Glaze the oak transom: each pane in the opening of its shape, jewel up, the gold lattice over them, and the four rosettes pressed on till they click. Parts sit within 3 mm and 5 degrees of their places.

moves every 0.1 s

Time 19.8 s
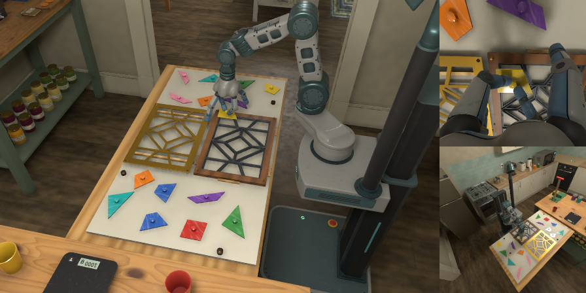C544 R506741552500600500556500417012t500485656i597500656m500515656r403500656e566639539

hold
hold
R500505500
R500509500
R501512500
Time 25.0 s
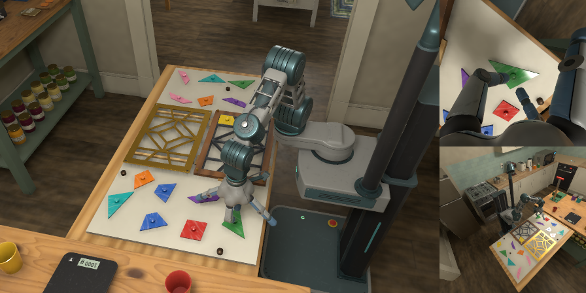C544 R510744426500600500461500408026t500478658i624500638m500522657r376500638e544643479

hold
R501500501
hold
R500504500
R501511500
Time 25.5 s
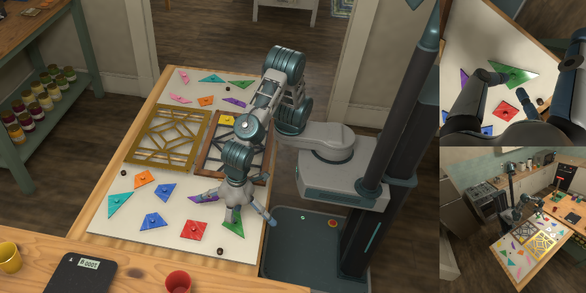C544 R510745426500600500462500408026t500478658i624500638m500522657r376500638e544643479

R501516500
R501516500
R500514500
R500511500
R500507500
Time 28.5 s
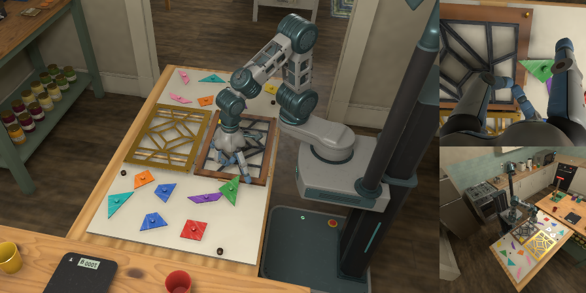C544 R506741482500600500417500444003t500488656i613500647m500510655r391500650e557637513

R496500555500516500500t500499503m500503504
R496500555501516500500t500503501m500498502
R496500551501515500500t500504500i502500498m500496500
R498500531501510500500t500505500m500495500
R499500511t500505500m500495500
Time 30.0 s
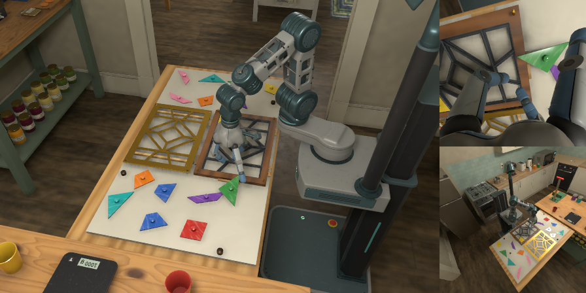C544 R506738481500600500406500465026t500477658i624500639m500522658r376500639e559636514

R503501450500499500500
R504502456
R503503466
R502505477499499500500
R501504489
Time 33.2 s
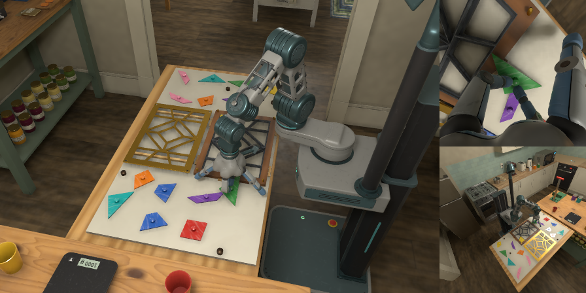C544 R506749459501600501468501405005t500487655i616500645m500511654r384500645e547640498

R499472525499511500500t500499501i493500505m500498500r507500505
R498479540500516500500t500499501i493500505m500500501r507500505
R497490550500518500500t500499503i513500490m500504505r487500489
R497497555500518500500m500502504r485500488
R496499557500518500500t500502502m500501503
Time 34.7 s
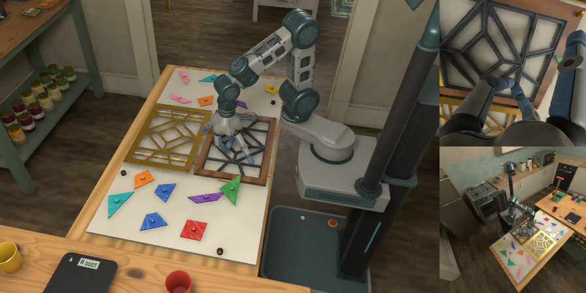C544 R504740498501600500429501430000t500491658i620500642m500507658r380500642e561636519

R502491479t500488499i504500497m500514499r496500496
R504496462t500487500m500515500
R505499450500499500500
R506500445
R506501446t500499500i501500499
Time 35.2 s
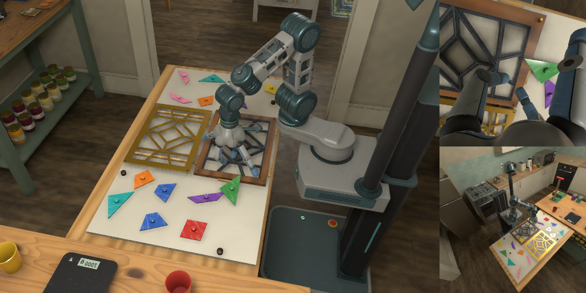C544 R506738478500600501429501429025t500477658i623500639m500522658r376500639e558636512

R506502450
R504503461499499500500
R503505473
R502504486
hold
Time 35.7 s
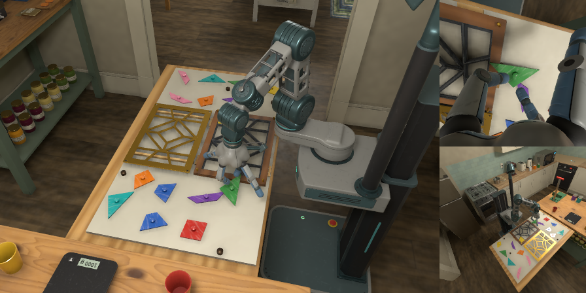C544 R508740460500600500430500429026t500477658i624500638m500523658r376500638e553637502

hold
hold
hold
R499506496506501498500
R498512492512501495500
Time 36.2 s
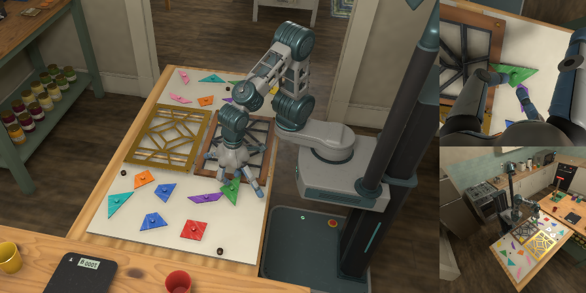C544 R508740460501600503429503429026t500477658i624500638m500523658r376500638e552637500

R496515489516501494500
R497515491515501495500
R500514496509501497500
R501514501
R501511503
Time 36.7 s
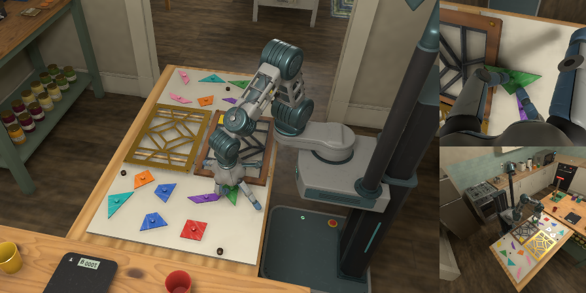C544 R508748457509597522429522433026t500477658i624500638m500523658r376500638e542642484

R501508502500500500500
R501504500
R501503501
hold
Rt500505500m500498501
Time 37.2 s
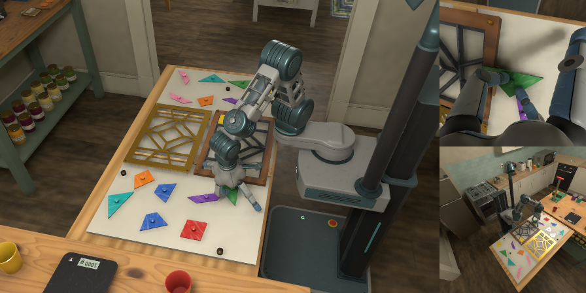C544 R508750457509597521429521433024t500477658i624500638m500520656r376500638e542642484

Rm500498501
Rt500505500m500498501
Rt500500499m500498501
Rm500498501
Rm500497501
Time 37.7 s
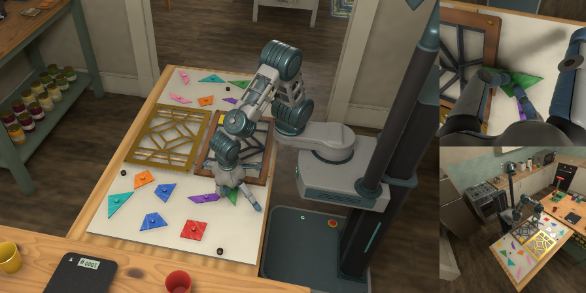C544 R508750457509597521429521433016t500480657i624500638m500514656r376500638e542642484

Rm500498501
Rm500498501
Rm500497501
Rm500501501
Rt500504498i499500501m500497498r501500501
Rt500505498i496500504m500496497r504500504
R501500501t500506498i494500505m500495497r506500505
R501492501t500504499i494500505r506500505
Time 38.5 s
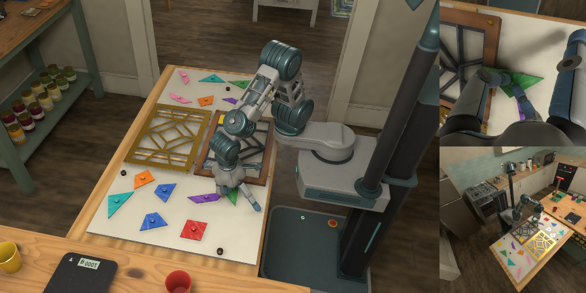C544 R508750457509597522429522433011t500481657i621500641m500511656r379500641e542642484

R500482503500501500500i495500504r505500504
R499473513499505502500t500502499i493500505m500496498r506500505
R498470527498510503500t500502499i493500505m500497499r507500505
R497478543498514504500t500501502i508500493m500502504r492500493
R496490553497516504500
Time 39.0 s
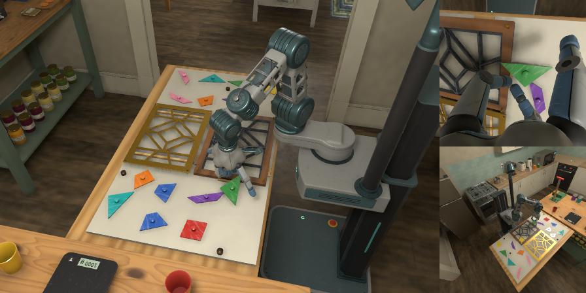C544 R507738468508598518420517442002t500485655i614500646m500506654r386500647e549638496

R496497558497516504500t500501502m500501503
R496499559497516504500t500504501m500498501
R496500554497515504500t500505500
R498500532499509502500t500505500
Rt500506500
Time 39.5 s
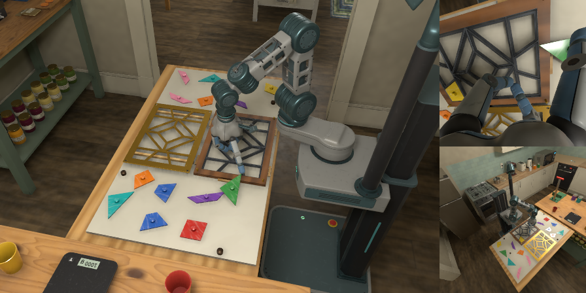C544 R505738494505599511408509463000t500489658i624500638m500507658r376500638e558636513

Rt500503499i500500501m500495498
R500500499500500500500t500504497i498500502m500492496r502500502
R501500495499500500500t500500498m500497497
R502500487499500501500t500493499i499500500m500508499r501500500
R503500475498499501500t500488500i501500499m500515500r499500499
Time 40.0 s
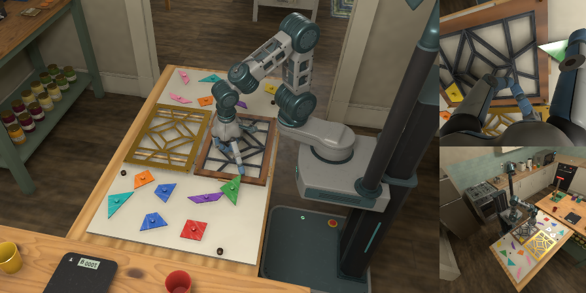C544 R506738492505599510407508463000t500489657i622500640m500507657r378500640e558636512

R504500466496499501500t500488500i502500498m500515500r498500498
R504501458495499502500m500511501
R505501452495499502500
R505501454495498502500
R504502459496498502500m500501500
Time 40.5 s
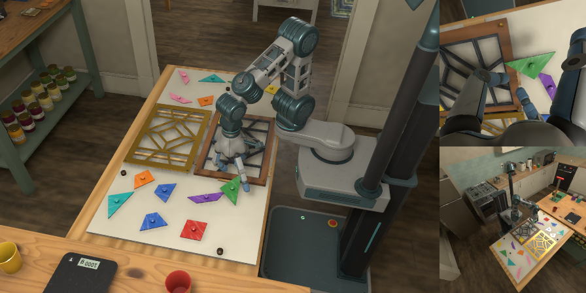C544 R508738470501600503408503461026t500477657i624500638m500522658r376500638e556636506

R503504470497499501500
R503505480
R501504490498500500500
hold
hold
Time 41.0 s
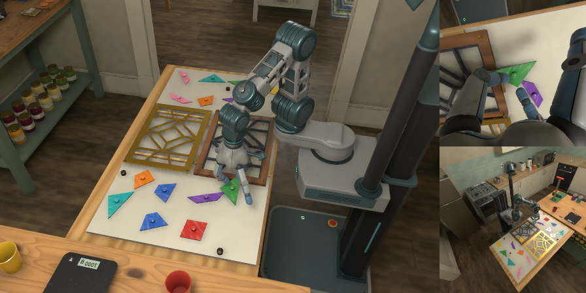C544 R509740460500600500408500460026t500477657i624500638m500523657r376500638e554637501

hold
hold
R499498499500492501500
R498498498500484501500
R498504498500481500500
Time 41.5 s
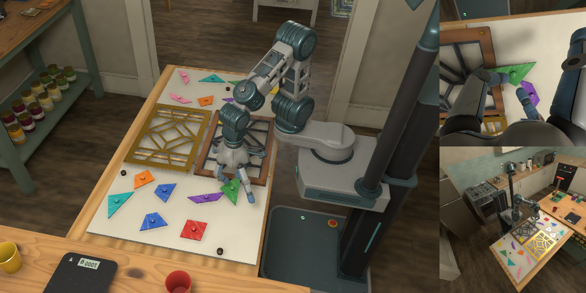C544 R508739460500600500413500450026t500477657i624500638m500523657r376500638e554637501

R499510499500482500500
R500509500500489500500
hold
R500500500
R500499500500500500500
R500500500
R500500500
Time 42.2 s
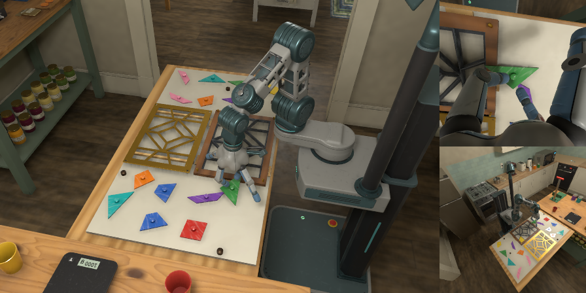C544 R508742460500600500423500436026t500477657i624500638m500523657r376500638e552637500

R500505498504500499500
R499513495510500498500
R499519494511500498500
R500518498
R500514502
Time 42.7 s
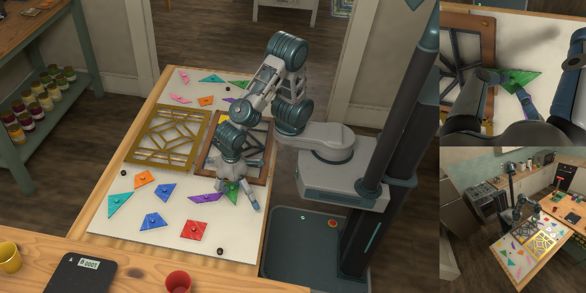C544 R508749458503599512423509437026t500477657i624500638m500523657r376500638e546639490

R501511503
R500508501
Rt500502501m500496500
hold
hold
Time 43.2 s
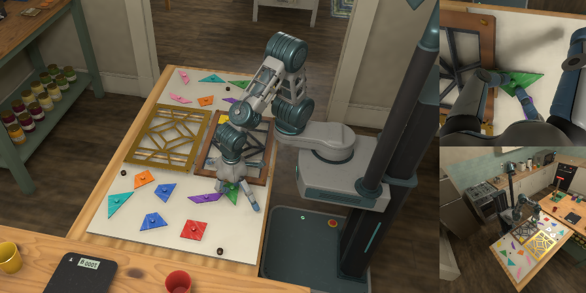C544 R508750459502599512423509437020t500481656i624500638m500520657r376500638e546639490

Rt500502502m500497501
Rt500497502m500497501
Rm500497501
Rm500496500
Rm500496500
Rt500497501
Rt500499500i500500501m500499499
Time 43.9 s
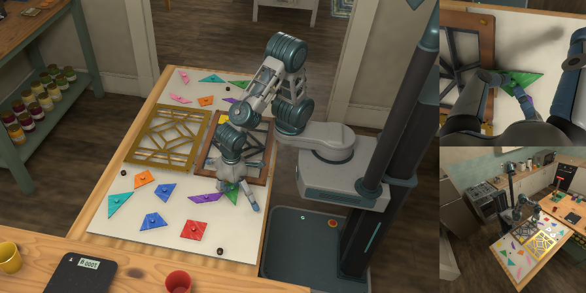C544 R508750458502599511423509437013t500480656i624500638m500513657r376500638e546639490

Rt500503499i496500503m500494497r504500504
Rt500505498i493500506m500491495r507500506
R501502502
R500494502i493500505m500492496r507500505
R500482508500503500500i493500505r507500505
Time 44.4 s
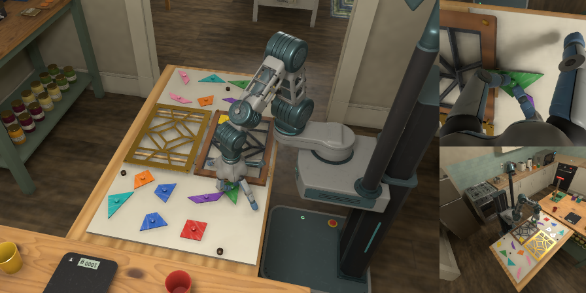C544 R508749459503599512423509437012t500481656i616500644m500512656r384500645e546639490

R499471518499508501500t500504499i493500505m500494497r507500505
R498473532499513502500t500502500i493500505m500497499r507500505
R496484546498515502500i494500504m500496498r507500505
R496494554498516502500t500503499i494500504m500495498r507500504
R496498557498517502500t500504498i493500504m500494497r506500504
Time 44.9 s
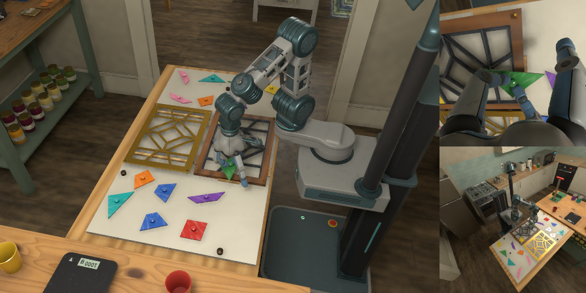C544 R506740480501600508409504458012t500481657i607500651m500512656r394500652e556636506

R496499557499518502500t500505497i493500504m500493496r505500503
R495500557498517501500i493500504m500493496r505500503
R495500557498517501500t500504498i494500503m500494497r503500501
R496500557498517501500t500502500i498500501m500497499r501500500
R496499557499517501500t500501500i504500498m500498499r497500498
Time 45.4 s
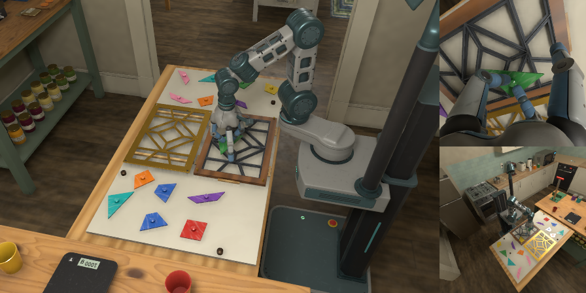C544 R504739510501600503401501488012t500481656i599500655m500513656r399500654e563636519

R495500557499517501500i508500496m500498499r494500496
R495503555498517501500i508500495m500497499r493500496
R496507550498516501500t500501500i505500497m500497499r496500498
R497511538499512501500t500501501i519500486m500500502r481500487e493503516
R498515523500507501500t500501502m500500503
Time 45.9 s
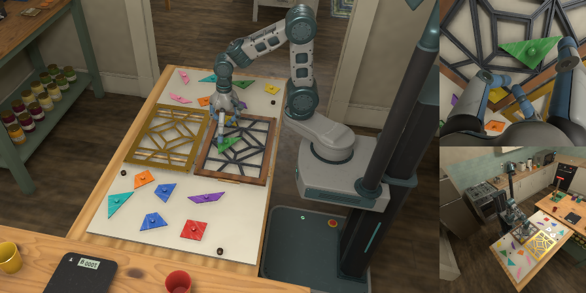C544 R502743535500600500401500515007t500483656i615500646m500510656r385500646e562637528

R500514510500504501500t500502501m500499502
Rt500504501m500497501
Rt500505500m500496500
Rt500505500
Rt500506500
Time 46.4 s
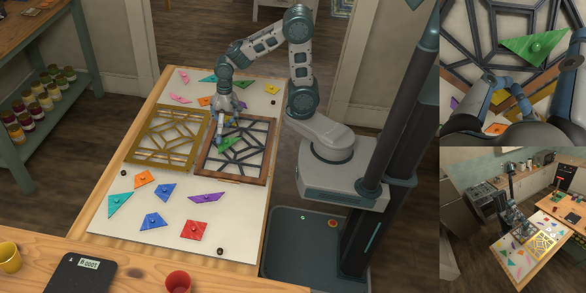C544 R502745536500600500401500517000t500489658i624500638m500507658r376500638e560637529

R500500500t500503500m500501500
R500495500t500489500m500515500
R500487500t500489499m500515499
R501483490500499500500t500489499
R502483475500497500500t500495500
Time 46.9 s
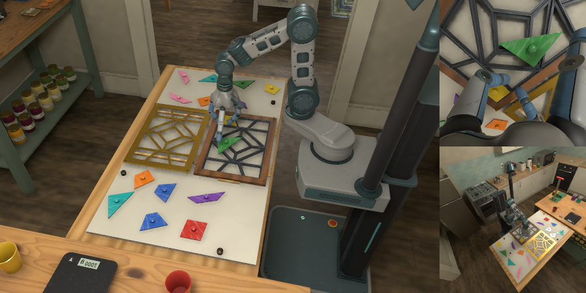C544 R503740534499600500401499516023t500479657i624500638m500521657r376500638e563637528

R503488463500495499500
R504495458500495499500
R503502463500496499500
R502505474500497500500
R501505486
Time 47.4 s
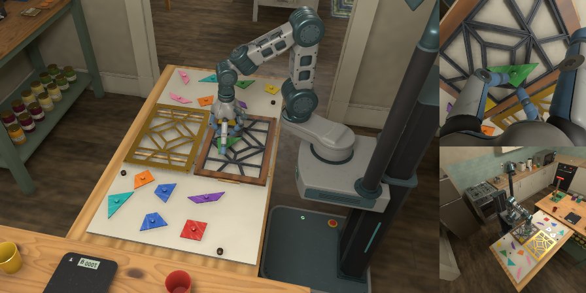C544 R504739517500600501400500509026t500478658i624500638m500522657r376500638e565636523

hold
hold
R500500500
hold
R500502500500499500500
R500509500500498500500
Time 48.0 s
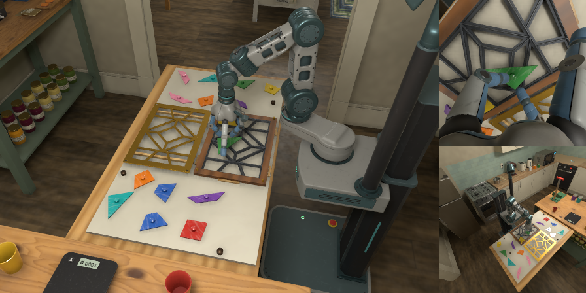C544 R504740515500600500400500508026t500478658i624500638m500522657r376500638e564636522

R501516500500497500500
R500518500
R500515500500499501500
R500512500
R500509500
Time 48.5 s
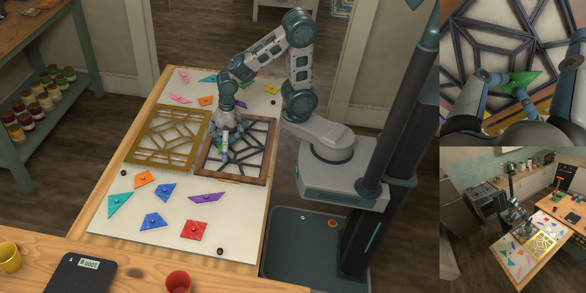C544 R504748515499600500400499505026t500478658i624500638m500522657r376500638e559637522

R500505500
Rt500501500
Rt500504500m500496500
hold
Rt500504501
Rt500504501m500496501
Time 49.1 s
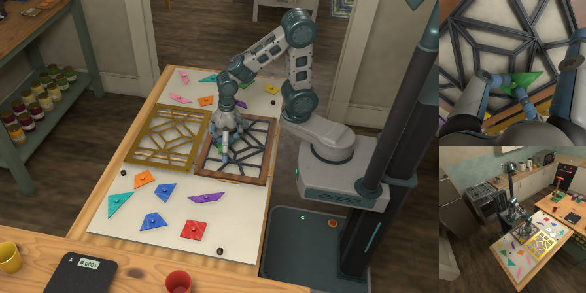C544 R504749515499600500400499505017t500483657i624500638m500519657r376500638e559637522

Rt500504501m500496501
Rt500504500m500496500
Rt500502499m500497498
Rt500505497i497500502m500493496r502500502
Rt500506496i493500506m500490494r507500506
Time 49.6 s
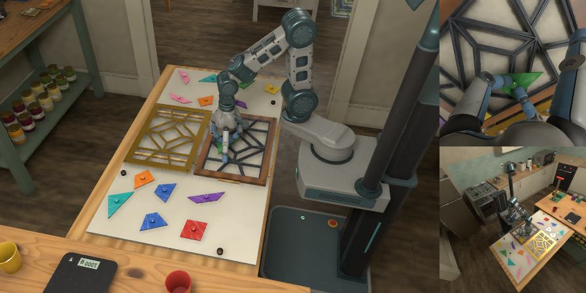C544 R504748515499600500400499505012t500485657i623500639m500516657r377500639e559637522

hold
R499498500t500507497i493500505m500490495r507500506
R499492500i493500505r507500505
R499483505500502500500i493500505r507500505
R500476512500505500500i493500505r507500505
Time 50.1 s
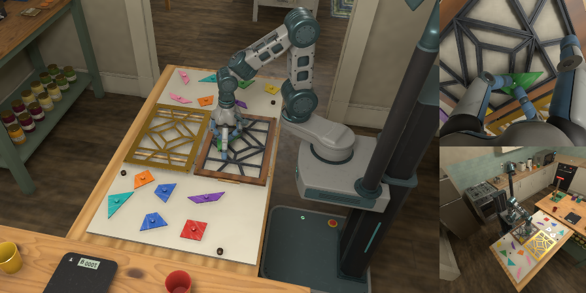C544 R504744517499600500400499507011t500486657i612500647m500516657r388500648e561636522

R498478525500509500500i493500505r507500505
R496487538500512499500i493500504r507500505
R496499541500513499500i493500504r505500503
R497510536500512499500i493500504r501500500
R498515524500509500500i493500504r498500499
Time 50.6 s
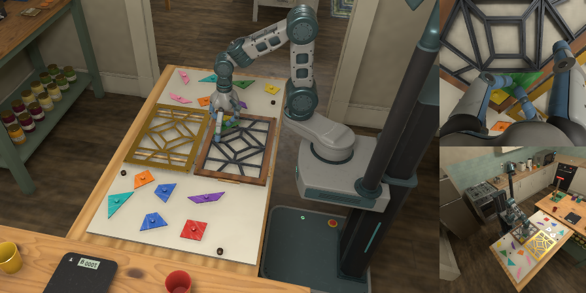C544 R502742534501600500404501527011t500486657i602500654m500516657r395500652e562637527

R499516513500505500500i494500503r501500500
R499511505r503500502
Rr501500501
Rr502500501
R501500499r500500499
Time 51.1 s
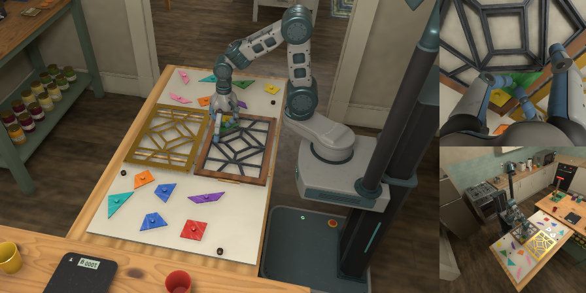C544 R502746536500600500405500530011t500486657i597500656m500516657r396500653e559637528

Rr498500499
Rr501500500
R500503500500501500500r503500502
R500506500r501500500
R500507499r502500501
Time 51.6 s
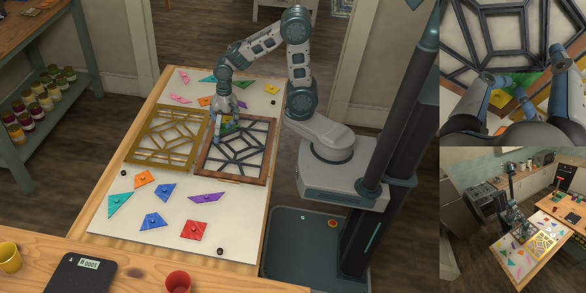C544 R502747536500600500405501531011t500486657i597500656m500516657r397500654e558637528

R500507499
R500506500r503500501
R500505501t500505498m500493497r502500501
Rt500501499m500498499r499500500
R501501500t500499500m500501500r498500499
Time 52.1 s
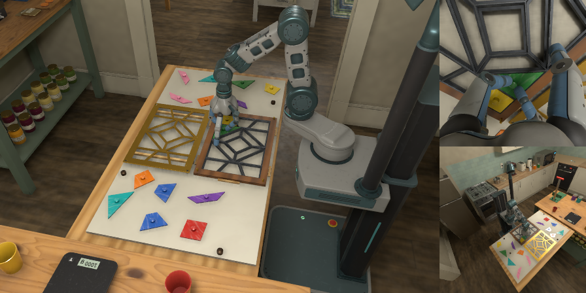C544 R502750536500600500405500531013t500485657i597500656m500517657r398500654e556638528

Rt500496500m500503500
R500501500t500493500i502500499m500505500r498500499
Rt500493500i514500492m500506500r488500493
Ri515500491m500507500r486500491
Rt500496501i515500491m500506501
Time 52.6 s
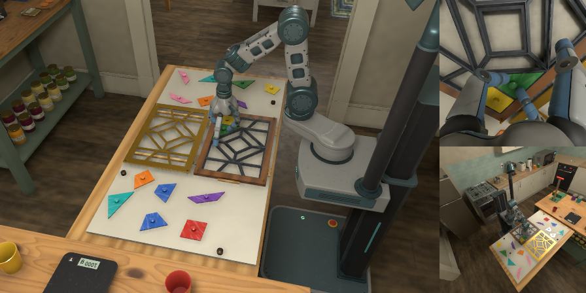C544 R502750536500600500405500531026t500478657i609500649m500523657r387500647e556638529

R500498500i513500491m500505501r492500494
R500491500t500501500i513500490m500499500r491500492
R503484503t500505498i506500496m500492497r494500495
R511480514t500508497i494500504m500488496r501500501
R519480526t500501500i503500497m500499500r497500497
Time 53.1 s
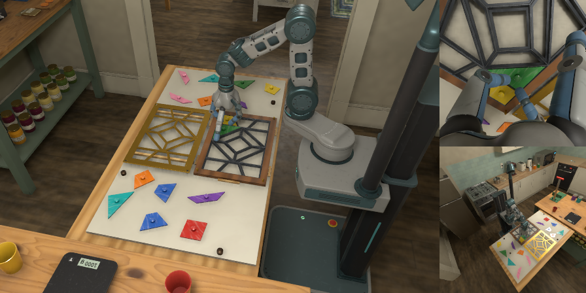C544 R505743540500600500405500531016t500482655i617500644m500517655r380500642e562637529

R527487537500500500500t500501500i501500499m500498500r499500499
R532495542500499500500t500495502i507500494m500506503r496500496
R534500545m500504502
R534500545501499500500e522500516
R534500545
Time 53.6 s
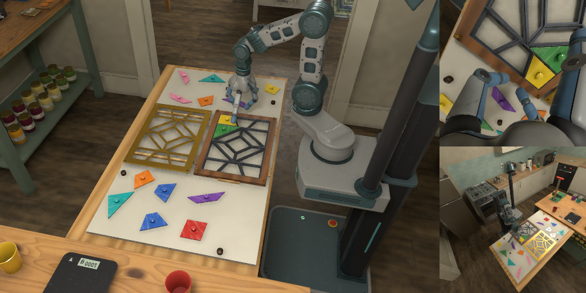C544 R522741562500600500404500529025t500478657i623500639m500522657r376500638e575636535

R534500545500499500500
R533500545
R533500544
R534500544501499499500
R534500545
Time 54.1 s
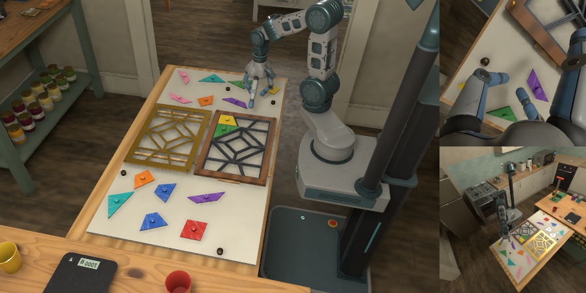C544 R540741586500600500404500527026t500478657i624500638m500522657r376500638e583636543

R534500545
R533500544500500500500
R531501541500499500500
R527503536501499500500
R520506526
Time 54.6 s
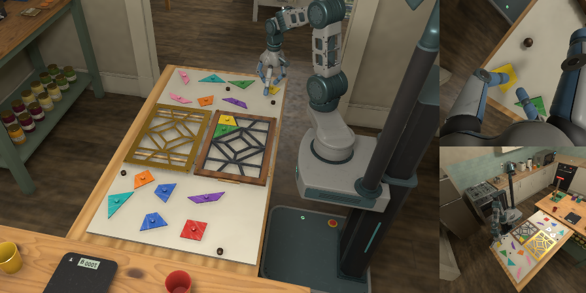C544 R556742607500600499403500526026t500478657i624500638m500522657r376500638e587638554

R512508516
R505505507
hold
hold
hold
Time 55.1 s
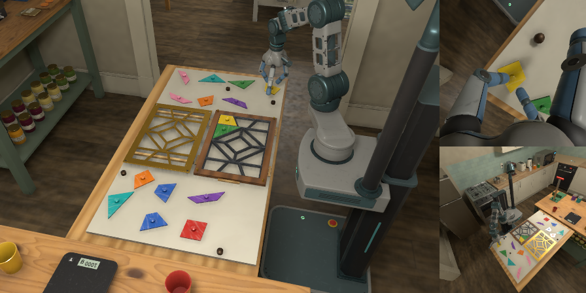C544 R558744610500600500403500526026t500478657i624500638m500522657r376500638e588639557

R499502500
R499508501
R500514502
R500516501
R500515500
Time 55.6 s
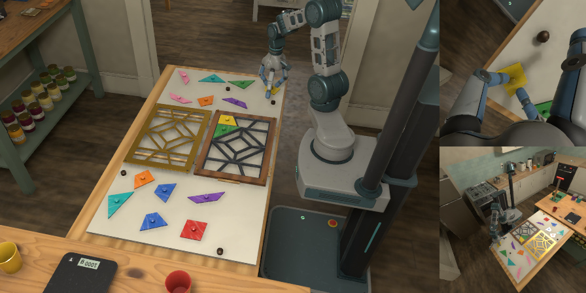C544 R558749610500600500403500526026t500478657i624500638m500522657r376500638e586640560

R500512500
R500510500
hold
Rt500504500m500496500
R500503500
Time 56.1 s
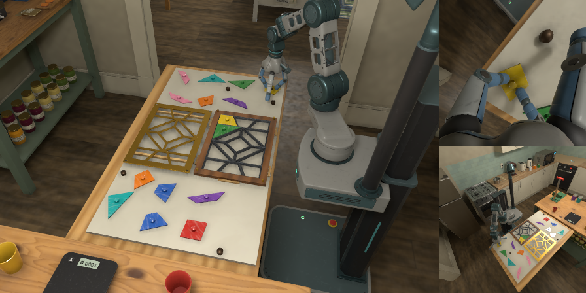C544 R558752610500600500403500526022t500480657i624500638m500521657r376500638e585641561

Rt500504500
Rt500504501m500496501
hold
Rt500504501m500496501
Rt500501499m500498499
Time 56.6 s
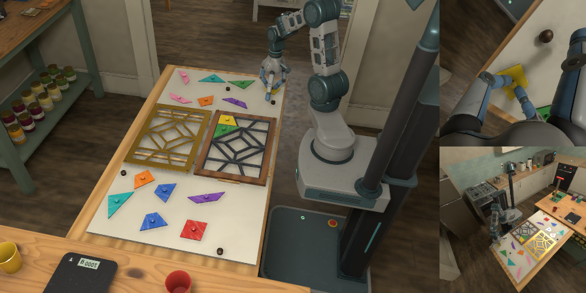C544 R558752610500600500403500526013t500485658i624500638m500517658r376500638e585641561

Rt500504497i497500503m500494496r503500503
R500503500t500506496i493500506m500490494r506500505
R500495499r507500506
R500486498i493500505r507500505
R497476489500498500500i493500505r507500505
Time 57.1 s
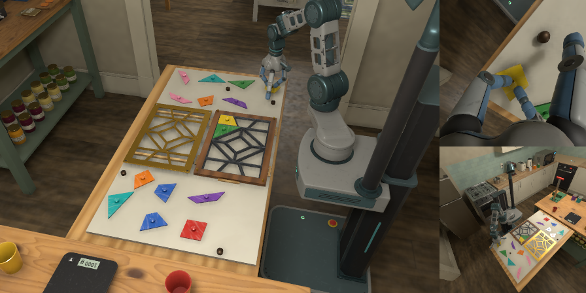C544 R558748610500600500403500526012t500485657i616500645m500516657r384500644e586641560

R494472477500497500500i493500505r507500505
R491479462500496500500i493500505r507500505
R489489452499495500500i493500505r507500505e512493468
R487497448499495500500i493500504r507500504e512495470
R487499447499495500500i493500504r507500504
